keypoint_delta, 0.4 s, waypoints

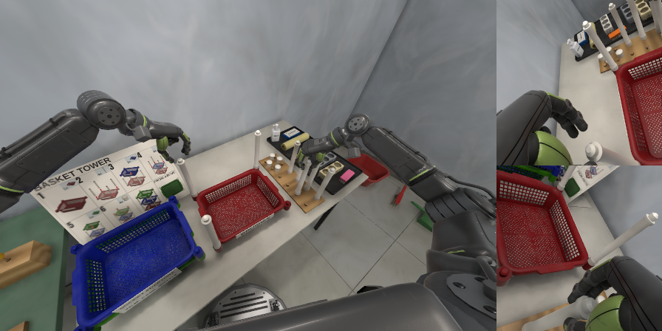R 231 481 441, 0 100 0, -97 0 26, 13, tips 15 32 124, 23 61 125, 6 59 126, -10 40 62, -21 40 56. L -228 370 390, 0 100 -1, -62 -1 -79, 36, tips 15 -21 125, 23 -73 125, 6 -72 125, -10 -40 66, -21 -39 60. Base. Head -10 47. Camera 694, 0 73 68, 100 0 0

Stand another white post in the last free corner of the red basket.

R461427459488499503513499496t501516495i499492497m500490496r500500496l500500497 L500500498497500499503499506t500500500i500500500m500500500r500500500l500500500 B500499500
